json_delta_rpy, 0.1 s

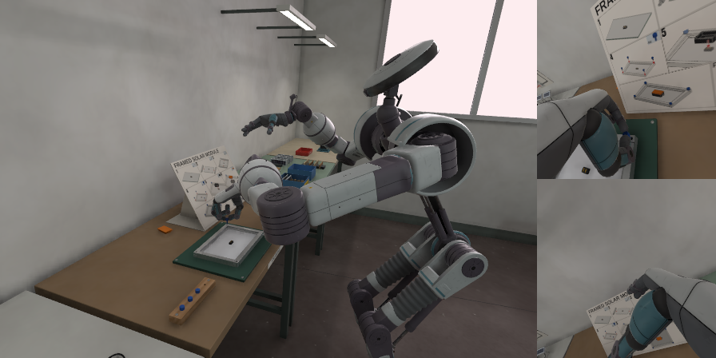R 609 -338 1165, 49 76 -43, 82 -57 -9, 119, tips 21 -14 152, 30 130 154, 6 130 155. L 708 -41 847, -2 0 -100, -98 -21 2, 1, tips 24 -42 133, 27 -71 135, 9 -56 79. Camera 549 1076 1385, 0 -95 -30, -100 -1 4

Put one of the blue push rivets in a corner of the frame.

{"right": {"position": {"x": 0.0, "y": -0.1, "z": 0.0}}, "left": {"position": {"x": 0.6, "y": -0.4, "z": -3.0}}}
